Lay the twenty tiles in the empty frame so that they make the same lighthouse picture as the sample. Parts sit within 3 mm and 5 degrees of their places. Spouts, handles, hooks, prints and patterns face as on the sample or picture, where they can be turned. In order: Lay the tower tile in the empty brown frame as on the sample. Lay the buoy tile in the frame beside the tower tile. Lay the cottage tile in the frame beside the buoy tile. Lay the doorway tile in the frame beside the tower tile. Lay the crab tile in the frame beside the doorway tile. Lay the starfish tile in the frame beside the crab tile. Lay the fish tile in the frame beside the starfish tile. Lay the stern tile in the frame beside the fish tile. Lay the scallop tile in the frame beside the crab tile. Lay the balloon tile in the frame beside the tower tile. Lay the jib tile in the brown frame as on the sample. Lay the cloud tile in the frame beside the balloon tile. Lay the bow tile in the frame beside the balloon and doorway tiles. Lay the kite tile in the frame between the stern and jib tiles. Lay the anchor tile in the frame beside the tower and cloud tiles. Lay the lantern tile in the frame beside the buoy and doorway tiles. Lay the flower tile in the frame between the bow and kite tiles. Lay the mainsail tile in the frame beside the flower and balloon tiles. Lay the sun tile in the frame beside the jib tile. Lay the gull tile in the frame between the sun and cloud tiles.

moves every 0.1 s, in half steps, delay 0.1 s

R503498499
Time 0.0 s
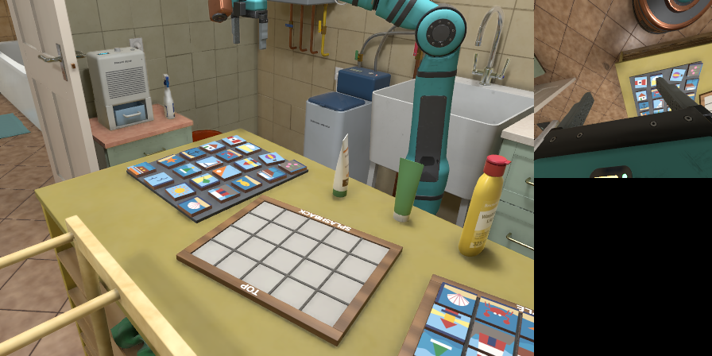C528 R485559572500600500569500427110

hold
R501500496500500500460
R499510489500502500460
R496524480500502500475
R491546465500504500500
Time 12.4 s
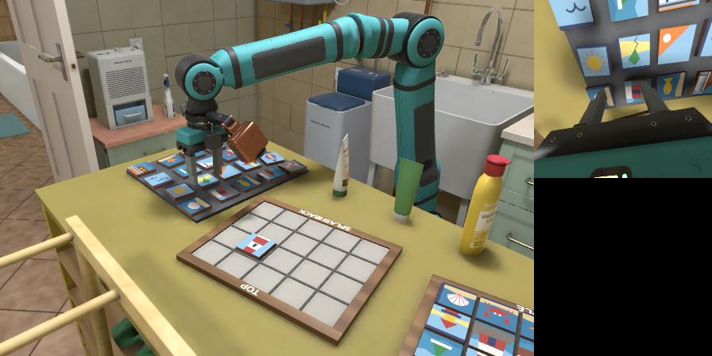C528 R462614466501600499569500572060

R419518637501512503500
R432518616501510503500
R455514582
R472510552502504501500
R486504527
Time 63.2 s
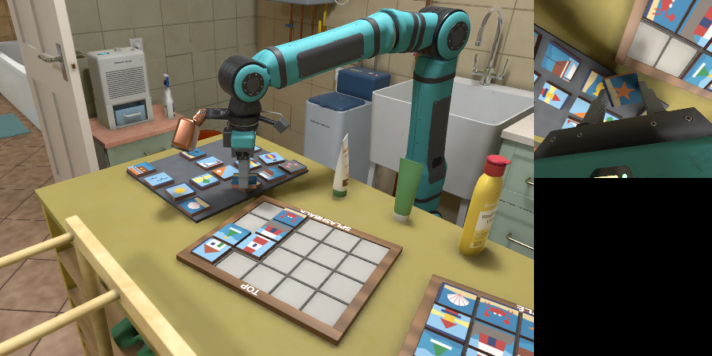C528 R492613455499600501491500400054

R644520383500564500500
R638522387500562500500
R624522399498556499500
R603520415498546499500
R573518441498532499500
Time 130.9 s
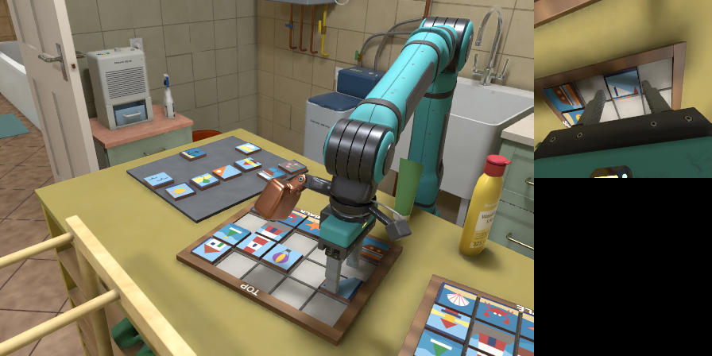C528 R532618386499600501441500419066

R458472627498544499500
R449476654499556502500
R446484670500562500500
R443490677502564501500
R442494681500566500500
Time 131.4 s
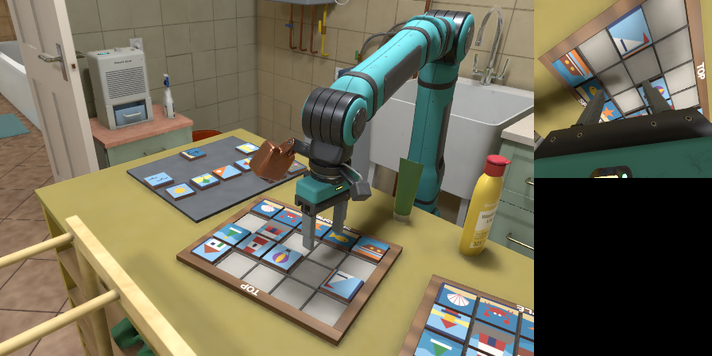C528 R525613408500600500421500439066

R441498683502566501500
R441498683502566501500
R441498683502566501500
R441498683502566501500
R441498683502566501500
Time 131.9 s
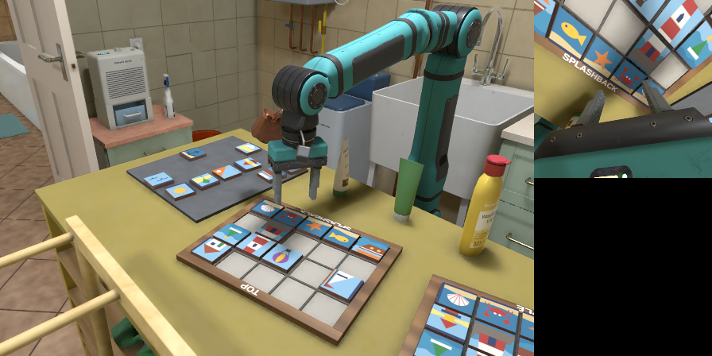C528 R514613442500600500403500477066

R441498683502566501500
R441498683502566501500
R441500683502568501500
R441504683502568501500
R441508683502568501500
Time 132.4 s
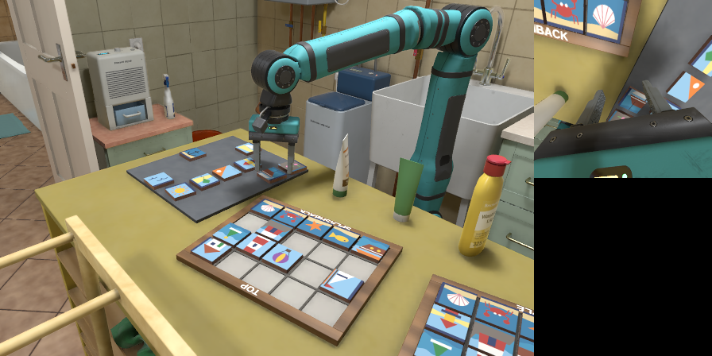C528 R502613475500600499402500519066

R441512683502566501500
R442516681502566501500
R444518675502562501500
R451518654502556501500
R459518630502546501500
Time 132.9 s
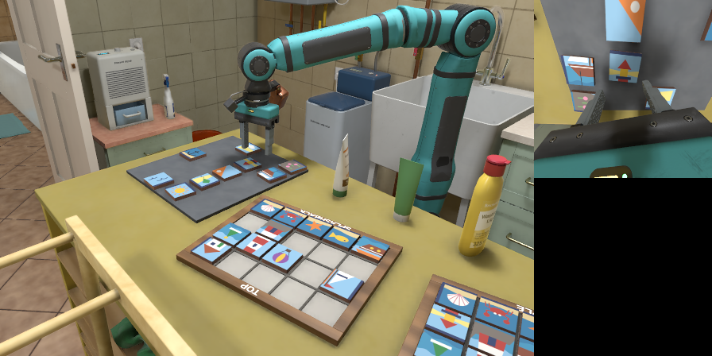C528 R491615509500600499419501559066

R472514592502534501500
R482510559
R491506531502512501500
hold
R501500504502502501500
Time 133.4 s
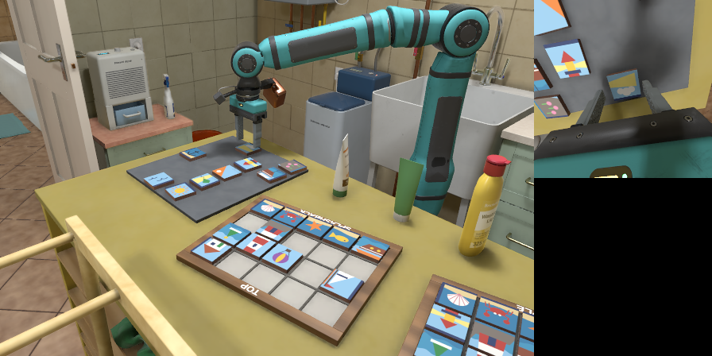C528 R486618526500600499434500575066

hold
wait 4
R505498498
hold
hold
hold
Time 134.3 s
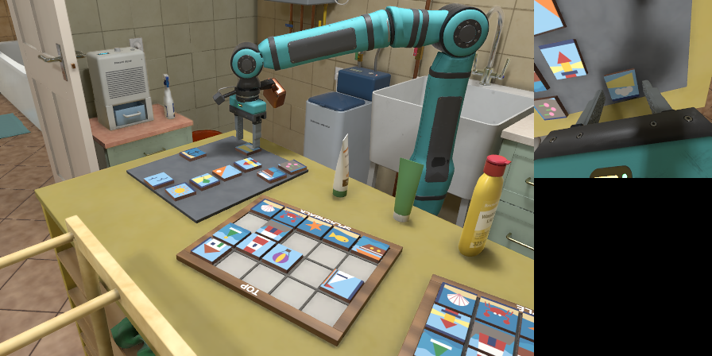C528 R485618527500600500435500576066

hold
R502496501
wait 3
R504508501
R504518501
R504524501
R503524499
R503516499500500500500
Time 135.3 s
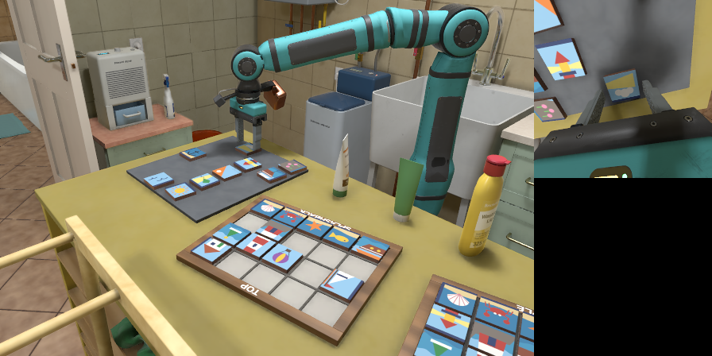C528 R486620527500600500435500576066

R503512499
hold
hold
hold
R502498501500500500480
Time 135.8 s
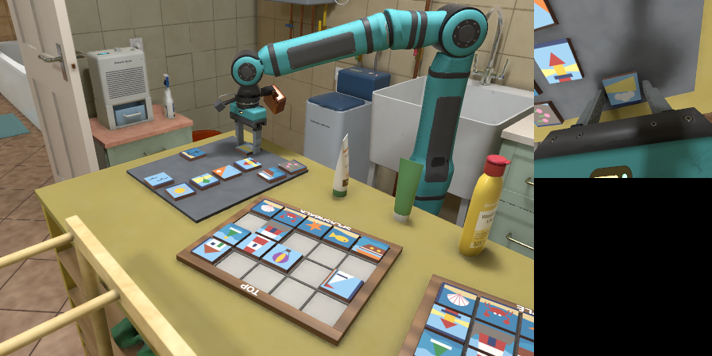C528 R486623527500600500435500576066

hold
hold
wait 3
R504482499
R503466499500498500500
R503454491500492500500
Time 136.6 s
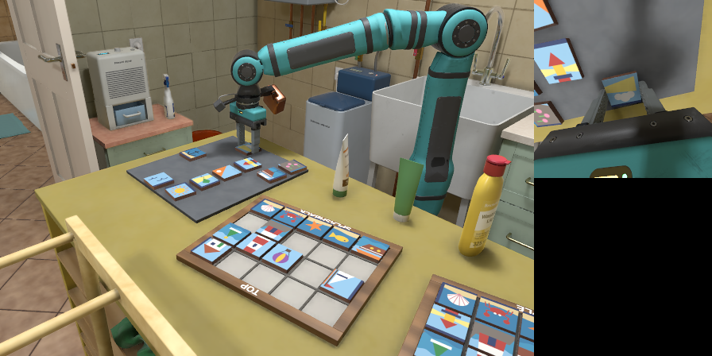C528 R486623527500600500435500576054

R505452479500484500500
R507456449500466500500
R512462422500446500500
R513470388500422500500
R516476368500406500500
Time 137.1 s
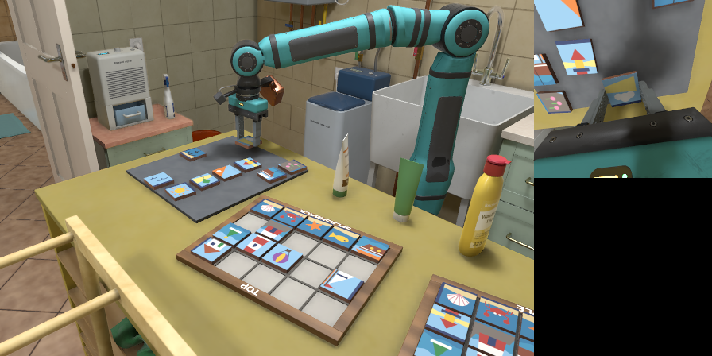C528 R486615521500600500425500566054

R517484352498394499500
R519490346498390499500
R519494341497388501500
R519496341497388501500
R519498341497388501500
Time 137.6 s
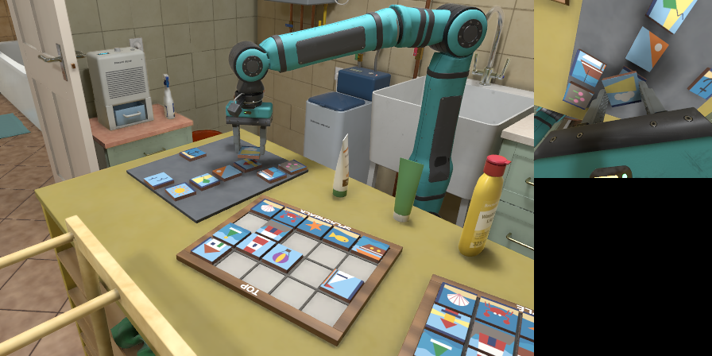C528 R489613495500600501400500506054

R519498341498388499500
R517498341498388499500
R517498341498386499500
R517500339498386499500
R519498340498386499500
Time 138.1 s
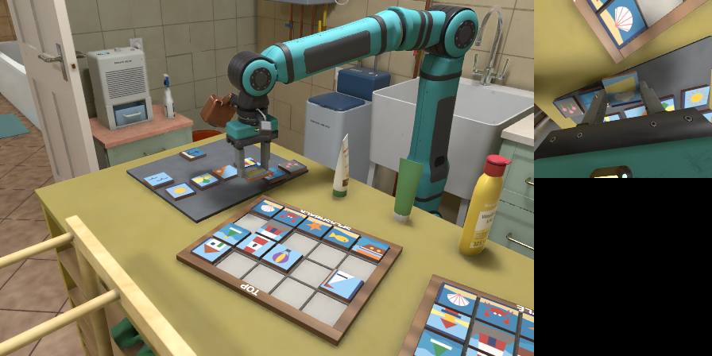C528 R492613466500600501421501438054

R519498341498388499500
R519498341497388501500
R517502341498388499500
R517504341498388499500
R517510341498388499500
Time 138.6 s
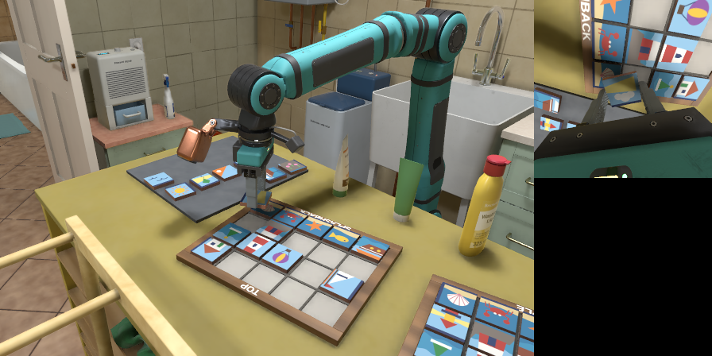C528 R495613433500600501491501400054

R517516341498388499500
R518520343498388499500
R516524349498392499500
R514524367498404499500
R511522389498422499500
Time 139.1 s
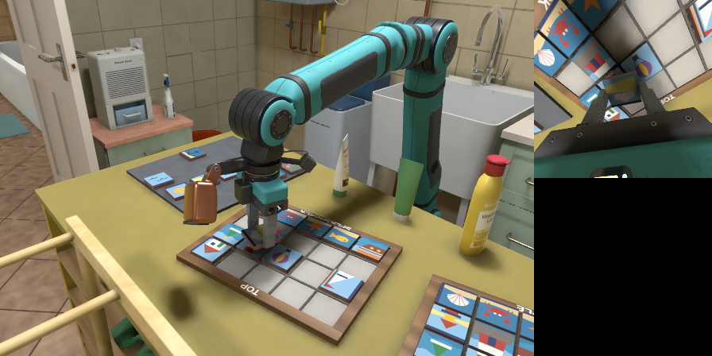C528 R498615406500600501553501415054

R508518422498444499500
R504512451498466499500
R502508475498482499500
hold
hold
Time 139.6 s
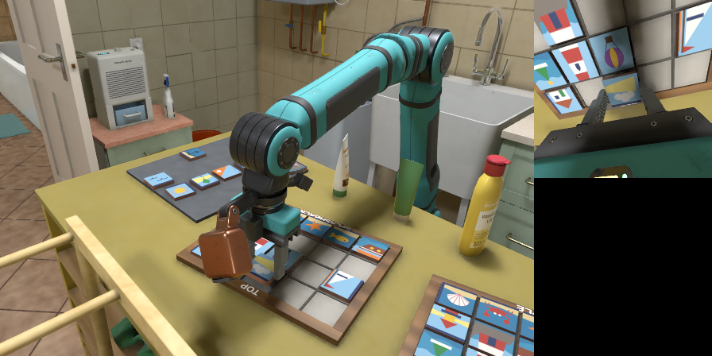C528 R499619391500600500581500441054

hold
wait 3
R499496504
hold
hold
R501498504
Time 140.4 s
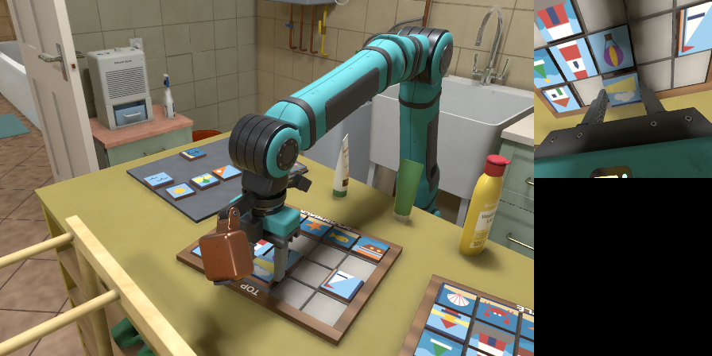C528 R499620391500600500582500442054

hold
R501498503
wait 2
R501504503
R501510503
R501514503
R501514503
R501510503
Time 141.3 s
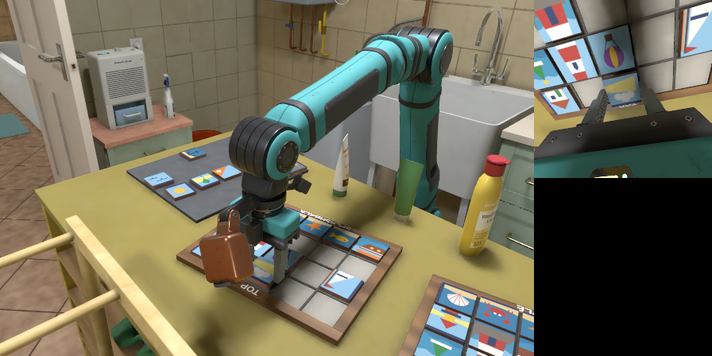C528 R499621391500600500582500442054

R501508503
hold
hold
hold
hold
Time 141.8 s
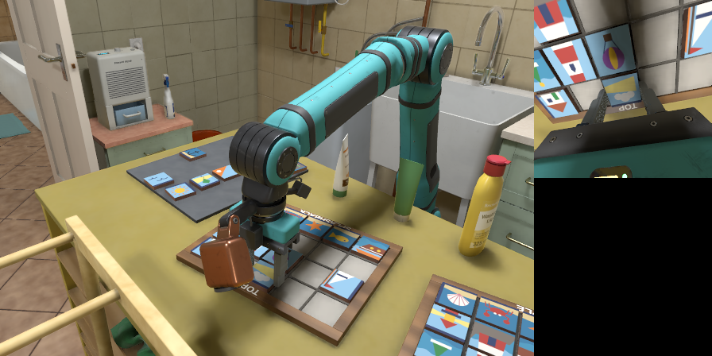C528 R499623391500600500582500442054

R501498503500500500510
R501498503500500500509
hold
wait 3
R499482502
R501466504
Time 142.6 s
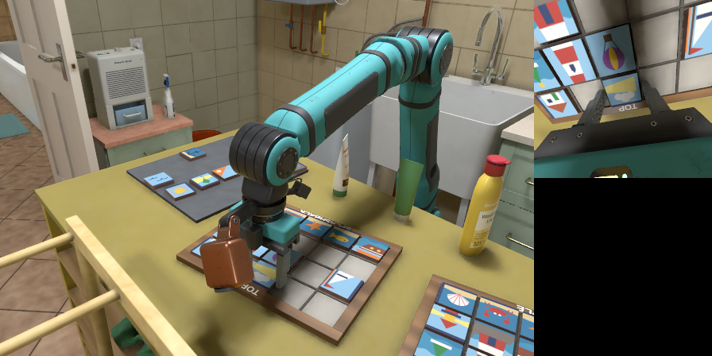C528 R499623391500600500582500442063

R502454513
R502452530500500500503
R502458562
R504464599
R506472637
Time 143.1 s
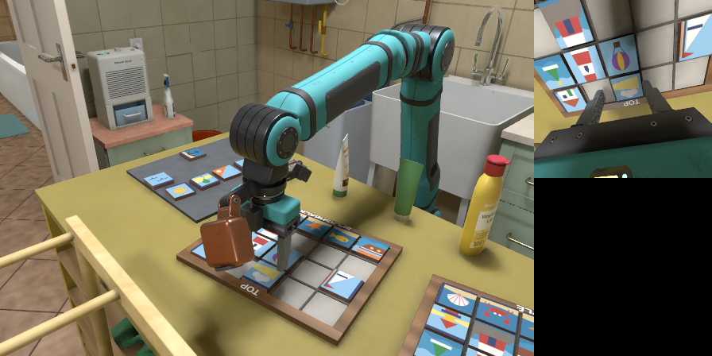C528 R499616396500600500582500442066

R508476666
R508484685
R507490693
R508498697
R508502697502502501500
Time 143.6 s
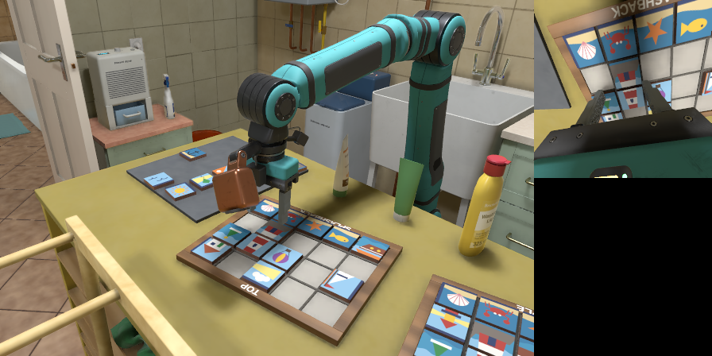C528 R500613430500600499582500442066

R510508698502508501500
R510512698502516501500
R509516696502526501500
R509518689502534501500
R508518668502538501500
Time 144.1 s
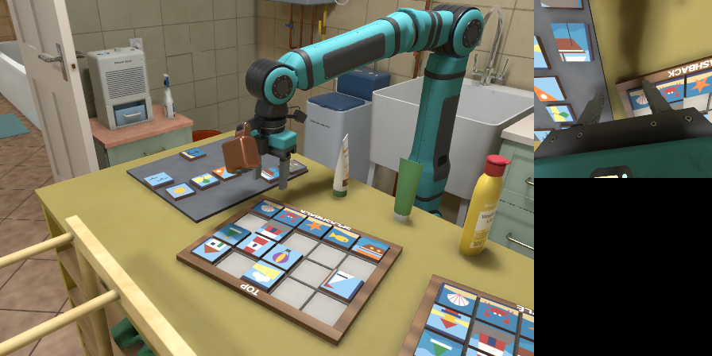C528 R502615467500600499575500434066

R507518640502538501500
R506514599502530501500
R504510563502520501500
hold
hold
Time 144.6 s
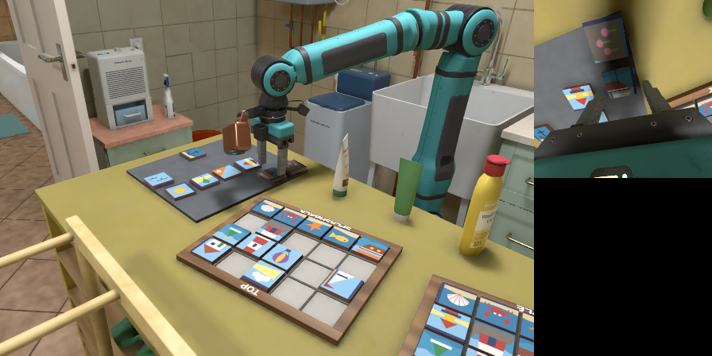C528 R502618486500600500562500421066

hold
R501498503
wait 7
R504498499
hold
hold
R503508499
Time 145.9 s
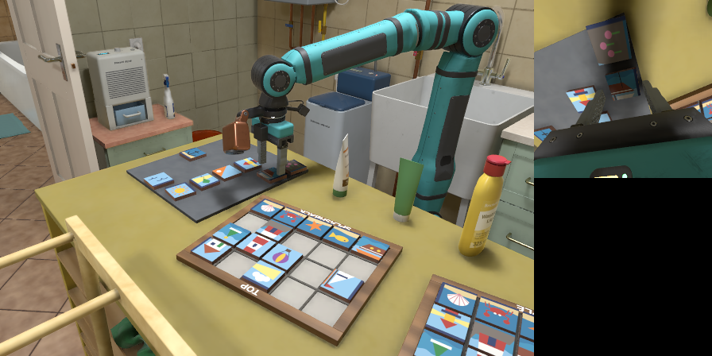C528 R502618487500600500561500421066

R503518499
R503524499
R503524499
R503518499
R502512501
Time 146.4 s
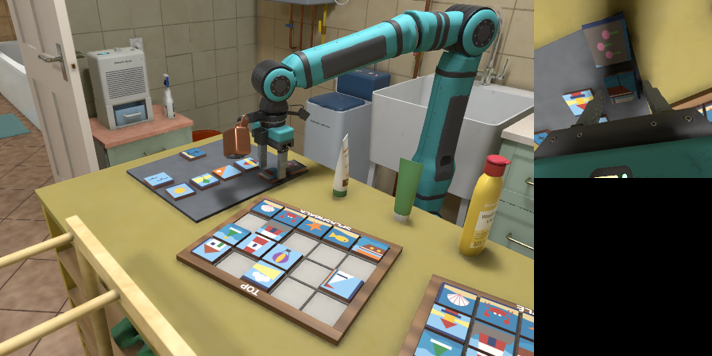C528 R503622486500600500561500421066

hold
hold
hold
R502498501498500499480
hold
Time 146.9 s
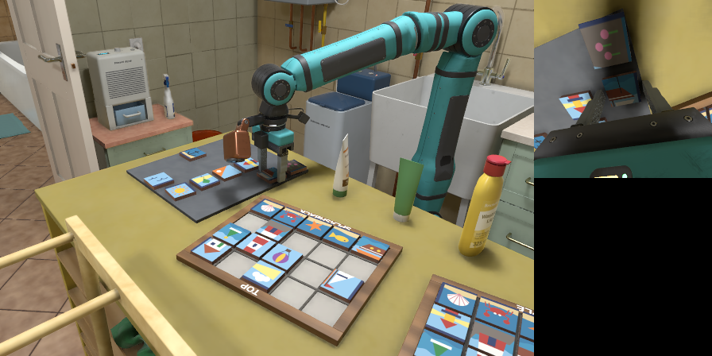C528 R503623486500600500561500421066

hold
hold
hold
hold
R503464499500500500490
R503430499
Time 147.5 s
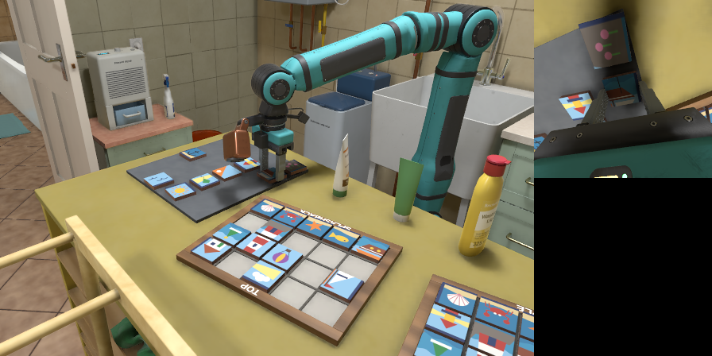C528 R503623486500600500561500421054

R506404489
R508400477501498503500
R512410447501494503500
R518424417503490503500
R526440382503486503500
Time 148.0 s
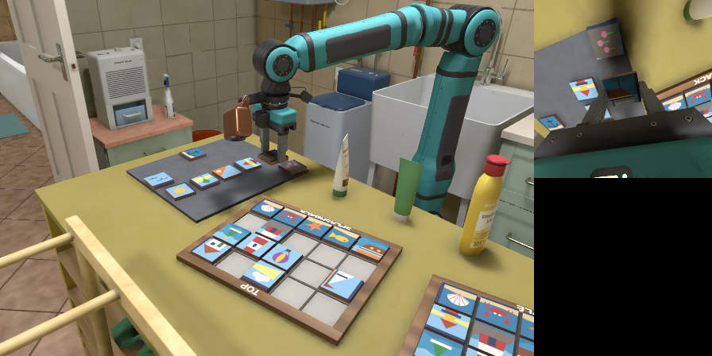C528 R504607482499600500562501422054

R531456356503482503500
R534472340502480505500
R535488332502478505500
R538510329502480505500
R538532329503480503500
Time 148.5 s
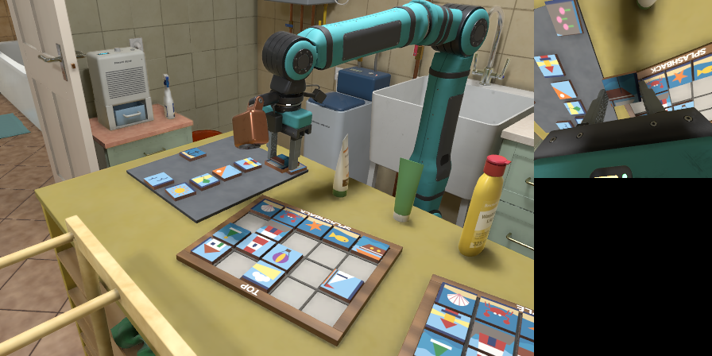C528 R509601455496600503571505430054

R537554331503480503500
R536568335503480503500
R531572354503482503500
R527572378501484503500
R519562415
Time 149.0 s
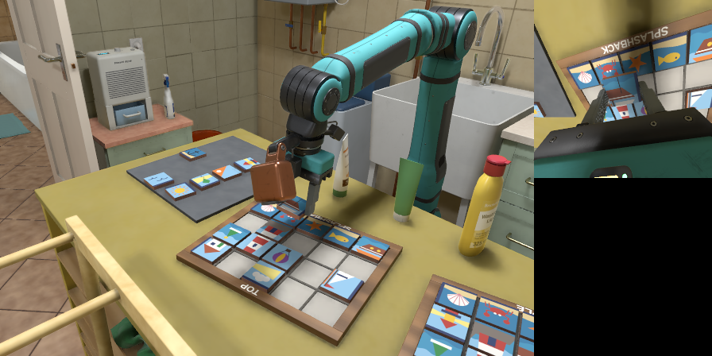C528 R515612422493600506580509440054

R512548447499494502500
R507528475
hold
hold
R500500500
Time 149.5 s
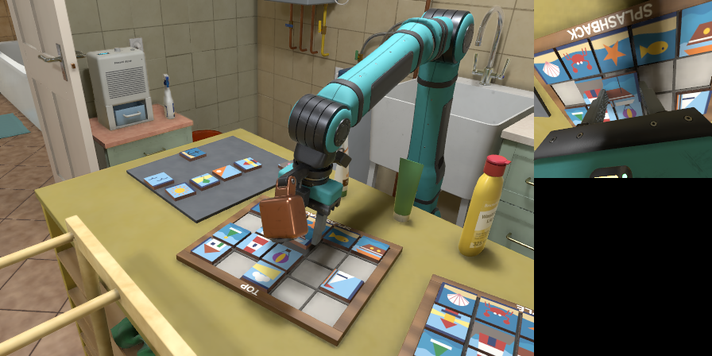C528 R517619415492600505581509442054

hold
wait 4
R499498504
hold
hold
hold
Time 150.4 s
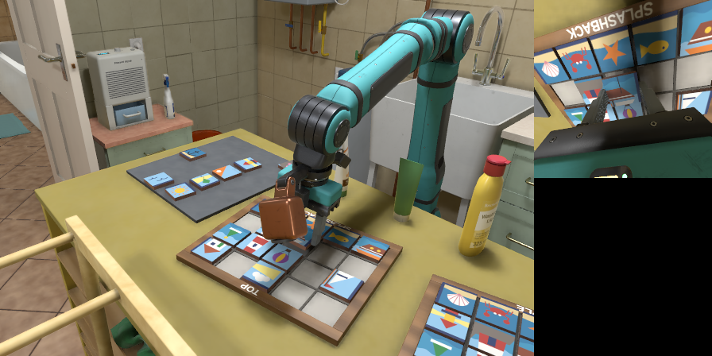C528 R516619415492600505581509442054

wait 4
R502504501
R502510501501498498500
R502514501
R502514501
R502510501
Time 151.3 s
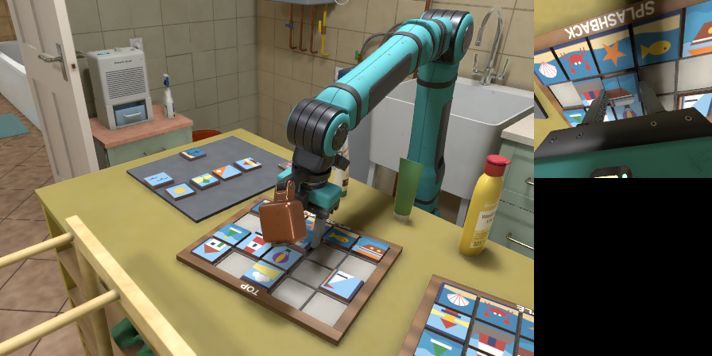C528 R517621415493600506582509443054

R504506501
hold
hold
hold
R502500501500500500510
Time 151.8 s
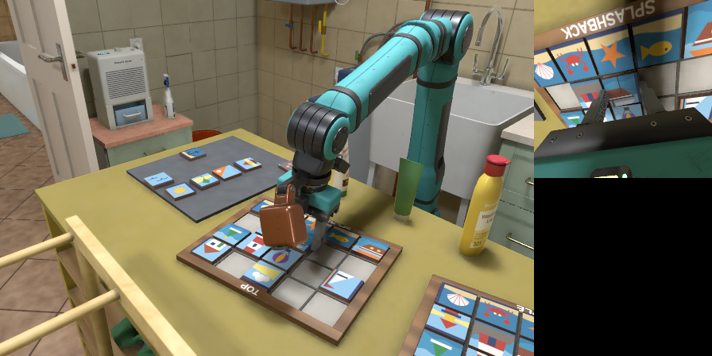C528 R517622415493600505582509443054

R502500501500500500509
hold
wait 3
R499482502
R499468504
R494458511500496500500
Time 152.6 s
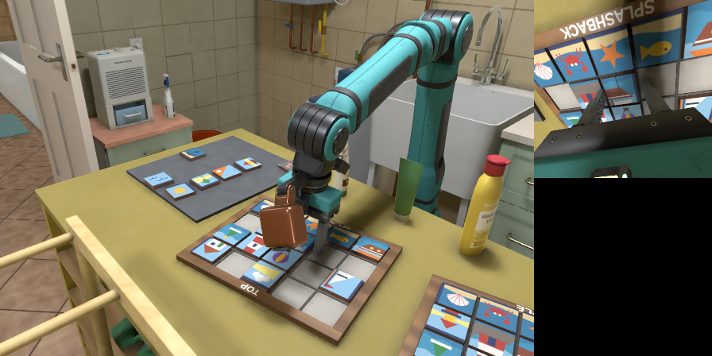C528 R517622415493600506582509443063

R485458520500490500497
R465462541501476498500
R444468563501462496500
R421474589500446494500
R404480607500434494500
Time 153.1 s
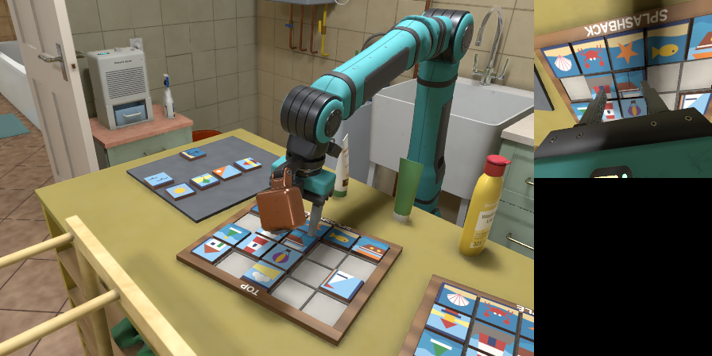C528 R513615419493600505587508451060

R393486620500426494500
R389490625502424494500
R389496627502422494500
R386502628502422494500
R386508628500422494500
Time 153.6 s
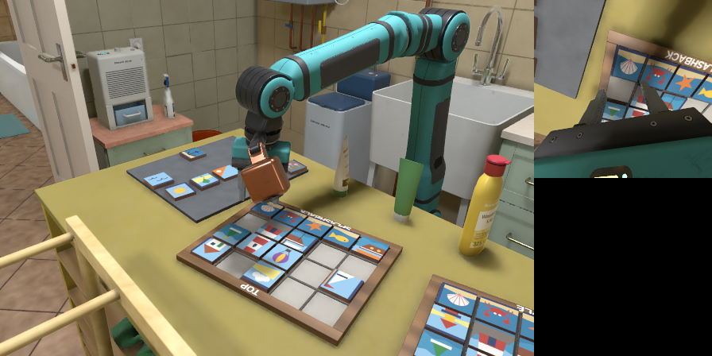C528 R492613443496600502600504499060

R386512628499422496500
R389516627499422496500
R392516622499424496500
R405518609501434498500
R420518591501444498500
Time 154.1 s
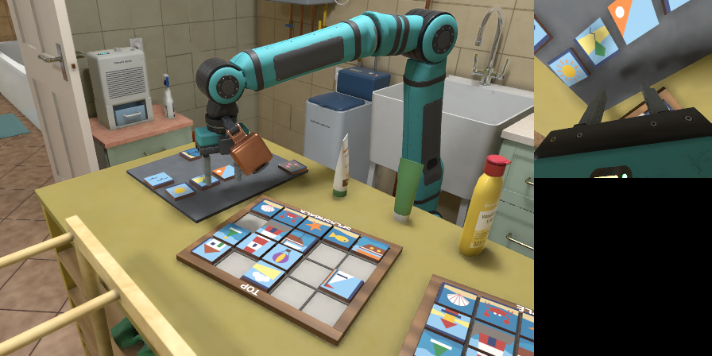C528 R472615464499600500590501543060

R444514563500460500500
R465510539
R485504520500488500500
R496500507
hold
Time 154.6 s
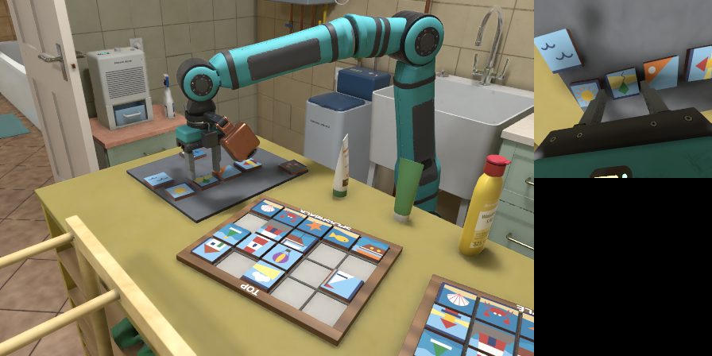C528 R461618476500600500576500566060

hold
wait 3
R505498498
hold
hold
hold
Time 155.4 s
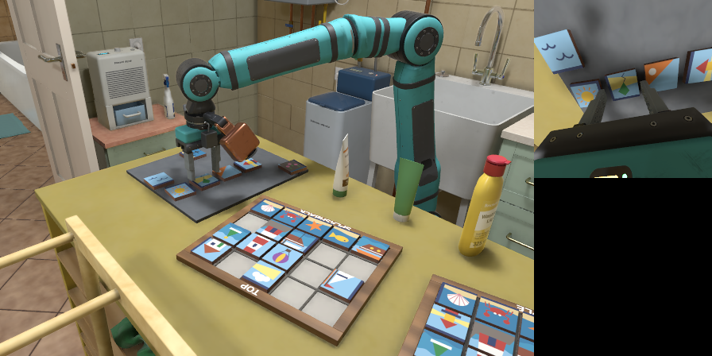C528 R461618476500600500575500566060

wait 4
R504506501502500501500
R504516499
R504522499
R503522499
R502516501
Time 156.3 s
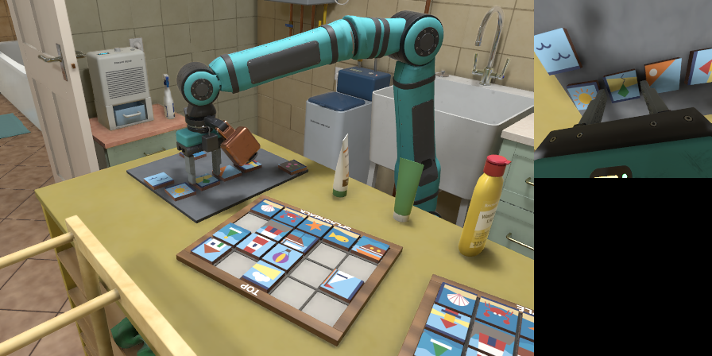C528 R461621476500600501575500566060

R502510501
hold
hold
hold
R503498499500500500486
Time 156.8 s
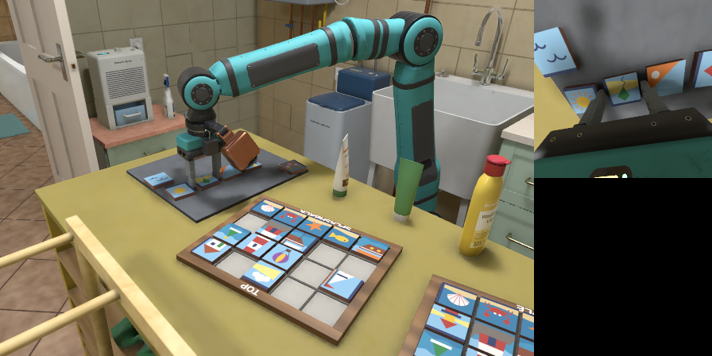C528 R461623476500600501575500566060

hold
hold
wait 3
R502482501
R504468499
R511456493500504500500
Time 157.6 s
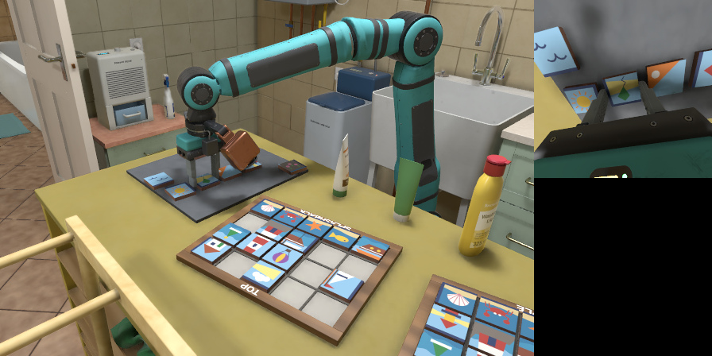C528 R461622476500600501575500566054

R524452481500510500500
R547456457500522500500
R573462430500534500500
R601470404500546500500
R623478382500556500500
